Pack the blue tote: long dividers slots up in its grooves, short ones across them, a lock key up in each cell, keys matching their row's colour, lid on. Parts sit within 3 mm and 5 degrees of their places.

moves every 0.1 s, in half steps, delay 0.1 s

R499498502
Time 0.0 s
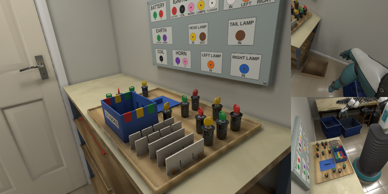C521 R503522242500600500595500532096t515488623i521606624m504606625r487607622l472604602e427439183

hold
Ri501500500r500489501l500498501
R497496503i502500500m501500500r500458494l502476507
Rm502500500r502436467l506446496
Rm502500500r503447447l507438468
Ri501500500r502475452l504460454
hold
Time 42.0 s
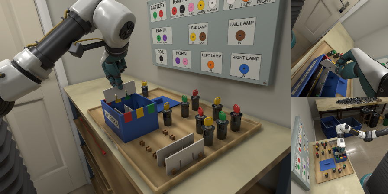C521 R473539390515596522446489583000t515541624i524553625m507554625r489543556l478542550e412521336

R496504499
R500506500497500503500
R501508502496500507500
R501508504496500507500
R501508504496500505500
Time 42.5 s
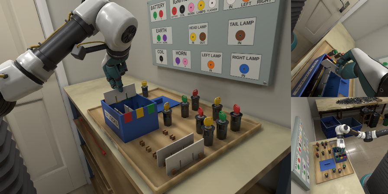C521 R473541390511597520446489584000t515541624i524553625m507554625r489543556l478542550e413521338

R499508502497500503500
R498508501
R498510499
R498510501
R498508501
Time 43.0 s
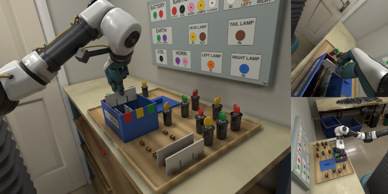C521 R473545391510598519446489584000t515541624i524553625m507554625r489543556l478542550e412521340

hold
hold
hold
R496498501
R496502501
R498506499
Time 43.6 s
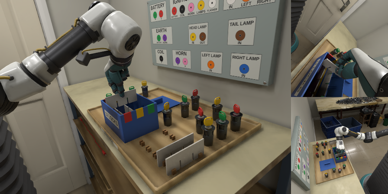C521 R473546391510598519446489584000t515541624i524553625m507554625r489543556l478542550e412521340

R498510499
R498510499
R496510501
R498508501501500502500
R498510499505500504500
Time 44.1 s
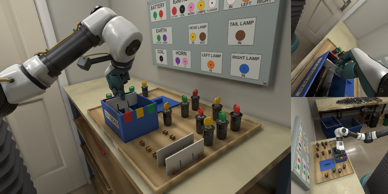C521 R473549391509598519446489584000t515541624i524553625m507554625r489543556l478542550e412522340

R498508499507500504500
R499510498509500505500
R498508499509500505500
R498510499509500505500
R498510499509500505500
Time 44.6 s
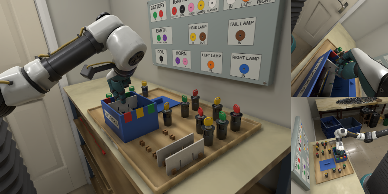C521 R473552390505596526447481582000t515541624i524553625m507554625r489543556l478542550e412522338

R498510499509500507500
R499508498509500507500
R496508499507500506500
R496510499507500504500
R496510499509500505500
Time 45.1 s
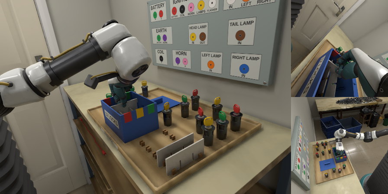C521 R473555390501595532448473581000t515541624i524553625m507554625r489543556l478542550e412521338

R498510499509500505500
R498510499507500504500
R498510501
R498510501
R498508501t502519492m499488493
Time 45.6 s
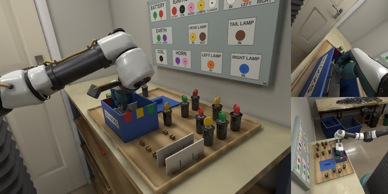C521 R473558390498593536449468580000t514541624i524553625m507554626r489543556l478542550e413520338

R496508501
R496508501t502514495i499493498m498492496
Rt500504499i500498500m498497499
Rt500499500i500501500m499501500
Rt500497500i500503500m500503500
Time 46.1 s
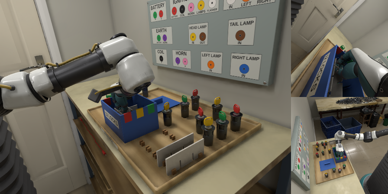C521 R473560390498593536449468580000t514540624i524554626m507555626r489543556l478542550e413521338

Rt500497499i500504499m500503499
Rt500498500
R498496499i499501500
Rt500499500i500501500m500501500r500498504l501498504
Rt501499500l500499503
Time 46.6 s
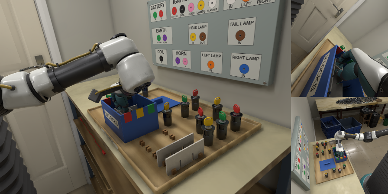C521 R473560390498593536449468580006t514537624i524558625m507558625r490543556l478542551e413521338

Rr500498507l501498506
Rr500499504l500499503
Rt500499500l501498503
Rr500500502l501499503
hold
R496488501r500500502
R496476501r500500502
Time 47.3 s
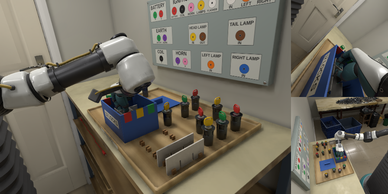C521 R473560390498593536449468580008t515535624i524558625m507558625r490541564l479539558e413521338

R496450501l500500501
R498426501t500498500i500502500m499502500
R501416498500506500500
R502426492500514500500
R507450481498528501500
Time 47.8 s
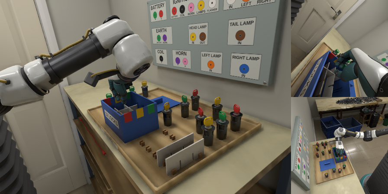C521 R474547390499593536451468581011t515534624i524560625m506560625r490541566l478538559e413519333

R514474473496546501500
R520490464493560502500
R524494459493568502500
R527494456495574503500
R529496456495576503500
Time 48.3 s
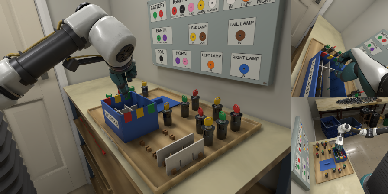C521 R479542382512595529490472595012t515533624i524560625m506560625r490541566l478538560e406520315

R528496458495574503500
R530496459495574505500
R530496459495574505500
R530496459496576507500
R530496459496576507500
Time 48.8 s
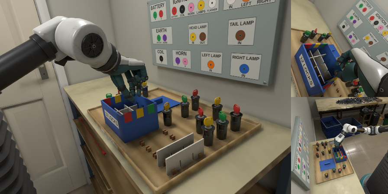C521 R487542371522597514548477585012t515533624i524560625m506560625r490541566l478538560e398522307

R532498459498576508500
R533498457498576508500
R533498455498576508500
R533498455500576508500
R533498455500576508500
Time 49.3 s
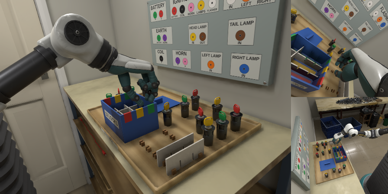C521 R495542359520598500589482541012t515533624i524560625m506560625r490541566l478538560e398529318

R533498455502576507500
R533500455502576507500
R533500455504576507500
R531498455504576507500
R531498455504576507500
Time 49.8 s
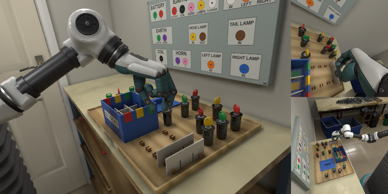C521 R504542348512599494597487480012t515533624i524560625m506560625r490541566l478538560e405528334

R531498455505576505500
R531498455507574504500
R529498454507572504500
R523508461505562504500
R519522470504550501500
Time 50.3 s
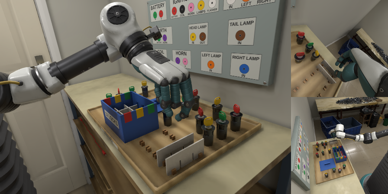C521 R512542337504600494569493428012t515533624i524560625m506560625r490541566l478538560e416516347

R509536482502532501500
R503546490502516501500
R497546497500506500500
R496534501
R496516501
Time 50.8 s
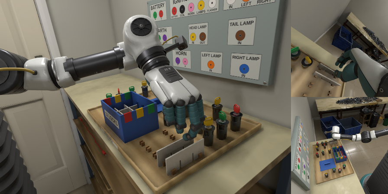C521 R514552333502600495553495415012t515533624i524560625m506560625r490541566l478538560e418513350

R498504501
hold
hold
hold
R496504499
R496514499501500498500
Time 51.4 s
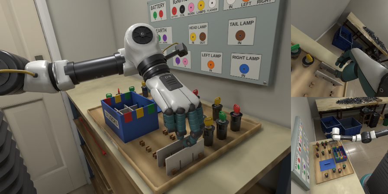C521 R514554334502600495553495415012t515533624i524560625m506560625r490541566l478538560e418513350

R498526499
R498530499t500504500i500496500m500495500
R498522499
R496514499t500504500
Rt500504500i500496500m500495500
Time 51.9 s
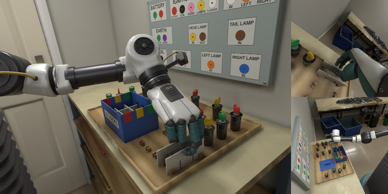C521 R514560333503600495553494415005t515536624i524557625m506556625r490541566l478538560e418514351

Ri500496500m500495500
Rt500503500
Rt500501500m500499499
R496494501t501509497i499498499m500496498r500500499l500501499
R496490501t502517494i498494498m500493496r500500497l501501498
